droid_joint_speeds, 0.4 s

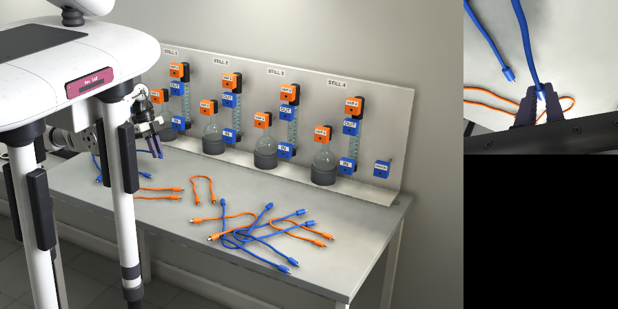R joints -80 69 84 99 -93 -96 79, 670 171 72, -6 -38 -92, 99 -15 -1, 14. Torso joints 678. Base. Camera -820 -1004 999, 77 45 -44, 51 -86 1

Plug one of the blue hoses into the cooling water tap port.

[0.07, 0.48, -0.24, 0.16, -0.31, -0.16, -0.30, 1.00, 0.000, 0.000, 0.000, 0.000]
